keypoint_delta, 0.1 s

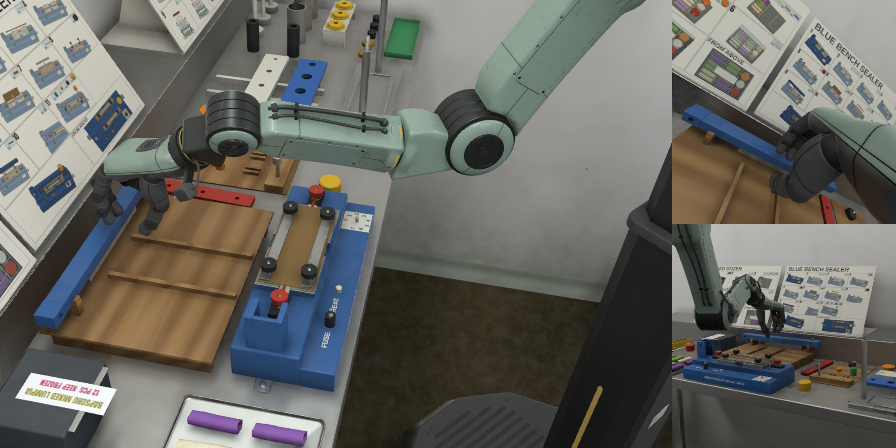R -281 732 860, -22 98 5, -92 -22 32, 35, tips 20 29 148, 31 83 150, 8 83 149, -14 48 79. Base. Camera 855, 3 65 76, 100 -4 0

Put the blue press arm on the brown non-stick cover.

R474501507494502505484494496t500500500r500500500
